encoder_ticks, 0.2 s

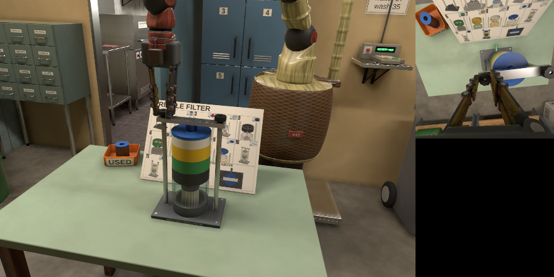R joints 42 36 20 62 0 62 -30, 578 -484 325, 0 0 -100, 21 98 0, 29. Torso joints 305. Camera 1337 -331 572, -92 -3 -40, -5 100 4
2522,2459,2278,2753,2051,2748,1708,29,305

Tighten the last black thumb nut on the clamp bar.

2520,2459,2279,2755,2046,2749,2013,20,305
